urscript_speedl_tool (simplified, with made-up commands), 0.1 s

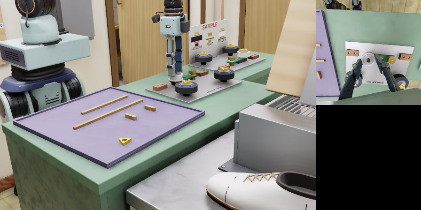R 48 346 1250, 1 100 0, 46 0 89, 48. Base. Camera 417, -1 36 93, 100 4 0

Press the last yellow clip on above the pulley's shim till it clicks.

speedl(in_tool([0.001, -0.010, -0.034, 0.00, 0.00, 0.05]), a=5)
rq_move(166)
set_base([0.000, 0.000, 0.00])
